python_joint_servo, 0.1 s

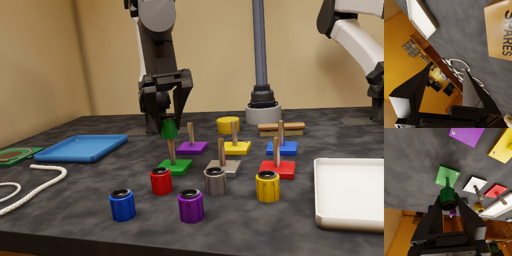R joints 22 7 103 55 89 -3, 361 -177 91, 23 12 -97, -43 91 1, 34. L joints -24 -56 156 27 65 25, 282 304 102, 83 -8 -55, -30 76 -57, 75. Camera 986 14 248, -94 -22 -25, -20 98 -10
right.servo_j([0.384, 0.128, 1.796, 0.954, 1.549, -0.051])
right.gripper.move(0.034)
left.servo_j([-0.426, -0.973, 2.725, 0.476, 1.138, 0.441])
left.gripper.move(0.075)

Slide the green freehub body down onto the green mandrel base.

right.servo_j([0.383, 0.128, 1.807, 0.944, 1.549, -0.052])
right.gripper.move(0.032)
